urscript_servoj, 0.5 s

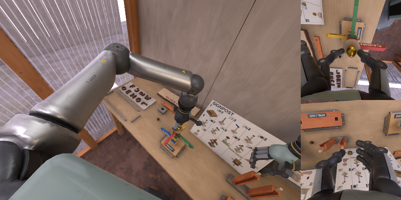R joints 109 69 -119 112 -76 14 66, 423 -358 290, -12 16 -98, 41 91 9, 27, tips 0 -23 145, 23 21 147, 0 22 147, -23 22 147. L joints 97 10 -109 93 -71 5 150, 506 3 259, 1 -1 -100, -92 38 -2, 32, tips 0 26 145, 23 -102 129, 0 -24 147, -23 -102 129. Torso joints 927. Base. Camera 130 27 834, 64 26 -73, 37 -93 0
servoj([1.9109, 1.2008, -2.0774, 1.9607, -1.3340, 0.2373, 1.1530]) # right
rq_move(200) # right
set_thumb([0.000, -0.023, 0.145]) # right
set_index([0.023, 0.021, 0.147]) # right
set_middle([0.000, 0.022, 0.147]) # right
set_ring([-0.023, 0.022, 0.147]) # right
servoj([1.6924, 0.1737, -1.9008, 1.6198, -1.2427, 0.0879, 2.6213]) # left
rq_move(190) # left
set_thumb([0.000, 0.026, 0.145]) # left
set_index([0.023, -0.102, 0.129]) # left
set_middle([0.000, -0.024, 0.147]) # left
set_ring([-0.023, -0.102, 0.129]) # left
set_torso([0.927])
set_base([0.000, 0.000, 0.0000])

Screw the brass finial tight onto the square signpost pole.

servoj([1.9122, 1.2007, -2.0767, 1.9608, -1.3353, 0.2384, 1.1533]) # right
rq_move(199) # right
set_thumb([0.000, -0.024, 0.145]) # right
servoj([1.6881, 0.1730, -1.8890, 1.6162, -1.2587, 0.0824, 2.8119]) # left
rq_move(239) # left
set_thumb([0.000, 0.018, 0.145]) # left
set_middle([0.000, -0.016, 0.147]) # left
set_ring([-0.023, -0.102, 0.130]) # left
set_base([0.000, 0.000, -0.0001])
